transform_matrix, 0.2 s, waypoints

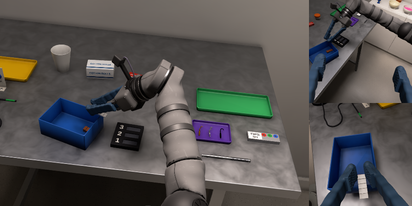R 637 -251 102, 21 75 -62, 96 -27 0, 13. L 354 -44 358, 33 -77 -55, -92 -38 -1, 124. Camera -124 -422 773, 77 0 -64, 7 -99 8
right matrix: 0.168 0.963 0.213 0.637 0.599 -0.271 0.753 -0.251 0.783 0.001 -0.622 0.102; gripper: 0.013
left matrix: 0.203 -0.924 0.325 0.354 -0.513 -0.383 -0.768 -0.044 0.834 -0.011 -0.552 0.358; gripper: 0.124

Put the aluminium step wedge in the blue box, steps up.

right matrix: 0.229 0.926 0.301 0.642 0.569 -0.378 0.731 -0.190 0.790 0.004 -0.613 0.098; gripper: 0.000
left matrix: 0.203 -0.923 0.326 0.354 -0.513 -0.384 -0.768 -0.044 0.834 -0.011 -0.551 0.358
